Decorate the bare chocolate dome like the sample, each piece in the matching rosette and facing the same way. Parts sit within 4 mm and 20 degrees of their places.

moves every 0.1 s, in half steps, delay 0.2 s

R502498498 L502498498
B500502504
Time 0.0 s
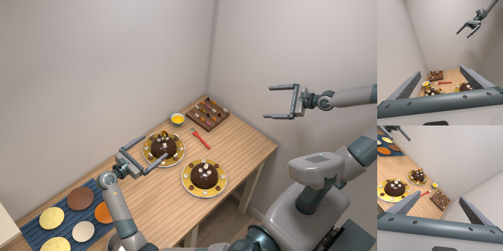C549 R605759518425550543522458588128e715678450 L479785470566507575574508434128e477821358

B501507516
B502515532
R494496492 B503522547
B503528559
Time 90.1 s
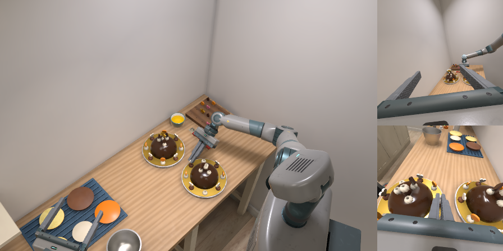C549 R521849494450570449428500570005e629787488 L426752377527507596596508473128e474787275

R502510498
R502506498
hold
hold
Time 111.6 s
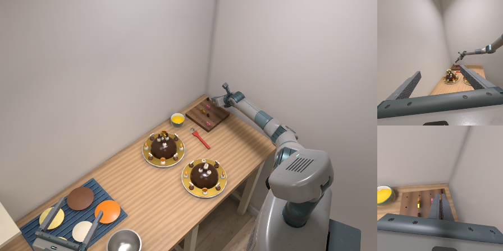C549 R555839601461565565586500552005e630787487 L426752377527507596596508473128e474787275

R472502341496448498500
R472506341496448498500
R472508341496448498500
R472508341498448498500
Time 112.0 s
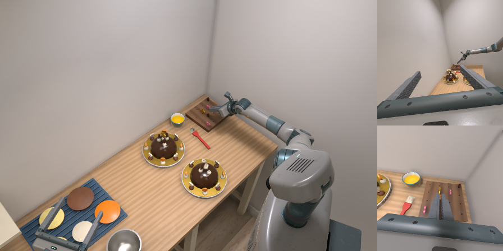C549 R551838580448566555572499569005e646785481 L426752377527507596596508473128e474787275

R472508341498448500500
R474510341498448500500
R474512341498448498500
R474514341498448498500
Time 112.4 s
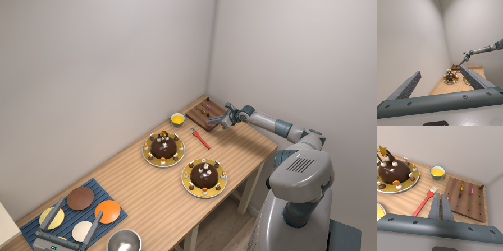C549 R546839554436567536548499588005e657781478 L426752377527507596596508473128e474787275

R474516341498450498500
R475518345498450498500
R475518351498454498500
R478520367498464498500
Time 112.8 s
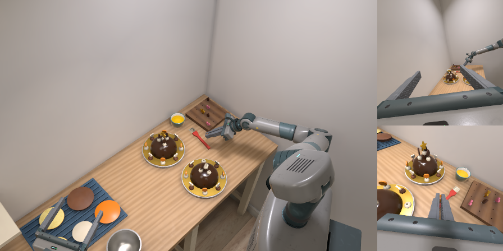C549 R542842530429569517523499597005e662777477 L426752377527507596596508473128e474787275

R483520389500474500500
R488520418500484500500
R493518446
R497512470
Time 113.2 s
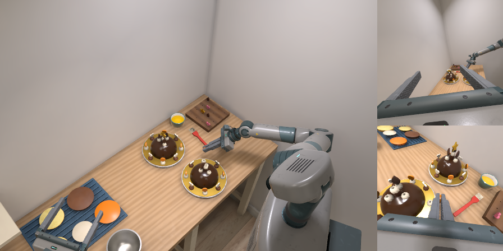C549 R538845509428569502503500600005e663776476 L426752377527507596596508473128e473787275

hold
hold
hold
hold
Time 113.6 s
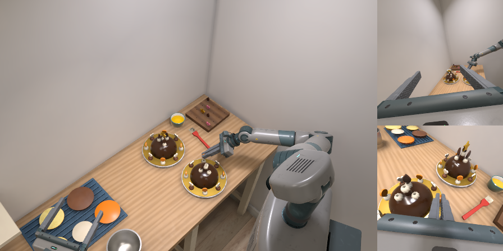C549 R538848503428569499499500600005e663778475 L426752377527507596596508473128e473787275

R502500498
R502504498
R502510498
R502512498
R500514498
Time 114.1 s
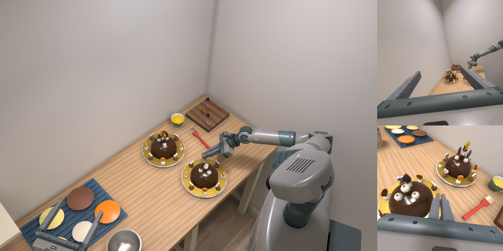C549 R538848502428569499499500600005e663779474 L426752377527507596596508473128e474787275

R500514498
R502514496
R502514498
R502512498
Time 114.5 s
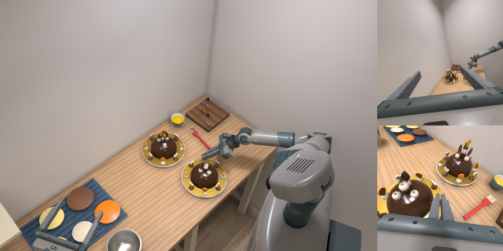C549 R537851503428569499499500600005e663780474 L426752377527507596596508473128e474787275

R502510498
hold
hold
hold
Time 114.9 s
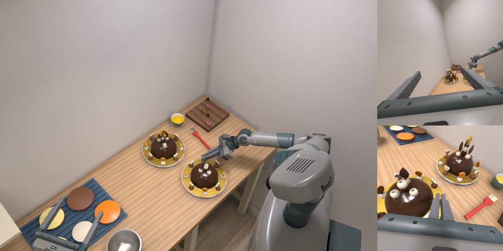C549 R537853503428569499499500600005e662781474 L426752377527507596596508473128e474787275

R502496498500500500515
hold
hold
R504488498
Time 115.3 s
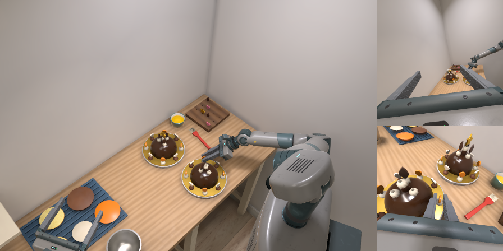C549 R538853503428569499499500600020e662781474 L426752377527507596596508473128e473787275

R508476498e508482508
R518454501500502500500
R526432507500506500500
R532424533500514502500
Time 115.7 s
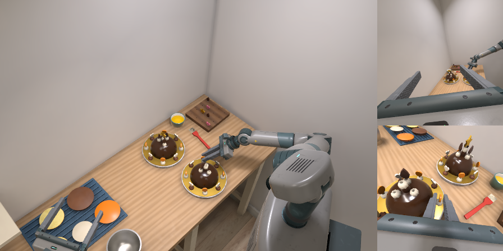C549 R538851502428569499499500600020e663780474 L426752377527507596596508473128e474787275

R535430568500524502500
R533448603500532504500
R530464629500538504500
R527480643500542504500
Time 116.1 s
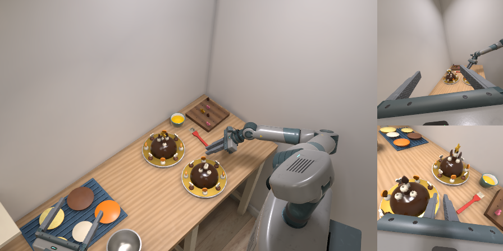C549 R542842507428569503505500600020e668775474 L426752377527507596596508473128e474787275

R525488649502544504500
R523494653502546504500e466528510
R523500651502546504500e461530512
R523502651502546504500
